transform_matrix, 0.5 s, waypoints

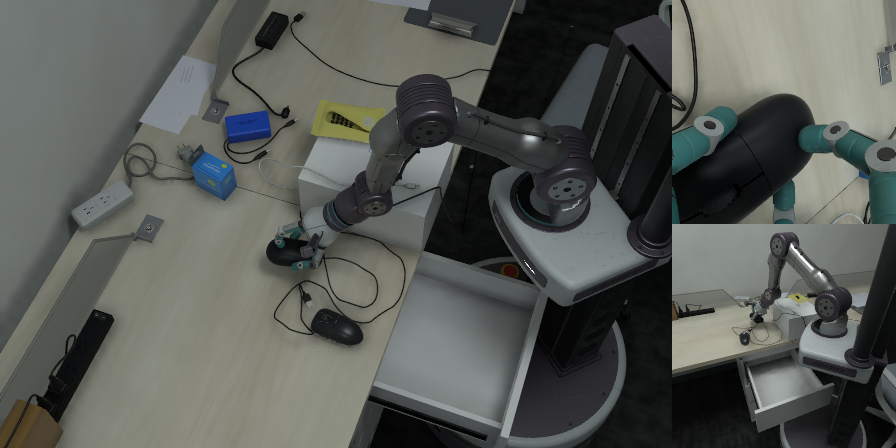R 510 -169 819, 65 -25 -71, 1 -94 34, 47, tips 0 -38 123, 15 9 118, -30 18 123. Camera 763 677 2280, -21 -49 -84, -91 41 -2
matrix: 0.756 0.014 0.654 0.510 0.231 -0.941 -0.247 -0.169 0.613 0.338 -0.715 0.819; gripper: 0.047; thumb: 0.000 -0.038 0.123; index: 0.015 0.009 0.118; middle: -0.030 0.018 0.123

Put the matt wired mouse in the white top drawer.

matrix: 0.802 0.321 0.504 0.419 0.399 -0.916 -0.052 -0.038 0.445 0.242 -0.862 0.863; gripper: 0.032; thumb: 0.000 -0.024 0.120; index: 0.015 0.008 0.118; middle: -0.014 0.008 0.119
